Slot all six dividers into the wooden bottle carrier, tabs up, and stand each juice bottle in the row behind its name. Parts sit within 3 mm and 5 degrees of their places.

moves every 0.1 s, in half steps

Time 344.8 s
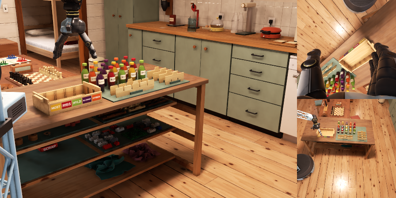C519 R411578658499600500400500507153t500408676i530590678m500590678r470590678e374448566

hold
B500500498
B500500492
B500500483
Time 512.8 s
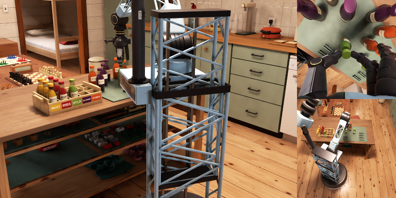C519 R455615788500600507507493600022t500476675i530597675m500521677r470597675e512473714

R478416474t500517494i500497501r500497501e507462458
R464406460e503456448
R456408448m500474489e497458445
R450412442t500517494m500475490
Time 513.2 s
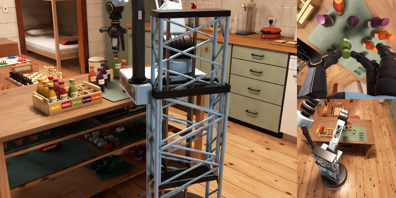C519 R448597779500600508507492599022t500475675i530595676m500521677r470595676e513464704

R449412441t500516494m500476490
R449412441
R446416441m500477490
R438436432
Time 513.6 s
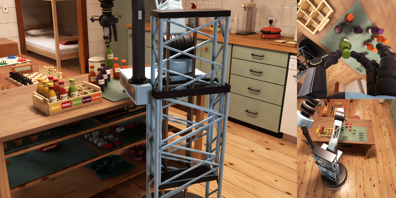C519 R437580767500600508507492599022t500475675i530595676m500521677r470595676e511457692

R432460424
R425482416
R424494415
R424504415e471500487
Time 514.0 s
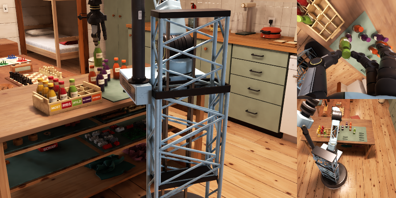C519 R422577750501600507507492599022t500475675i530595676m500521677r470595676e505454684

R424510415
R424516415
R424518415
R424520415499498501500
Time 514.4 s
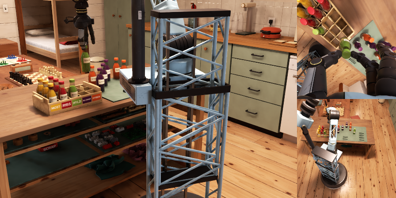C519 R406581732501600507507493599022t500475675i530595676m500521677r470595676e498455682

R425520416
R427520415
R427522415
R434536425e449522502
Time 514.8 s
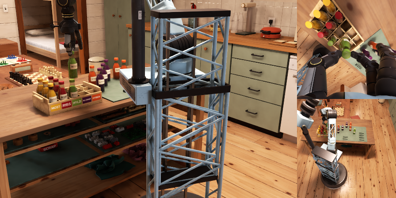C519 R391586715501600507506493600022t500475675i530595676m500521677r470595676e488457680

R446550441e450526509
R470556465e460524513
R488548484e473518512
R500528497
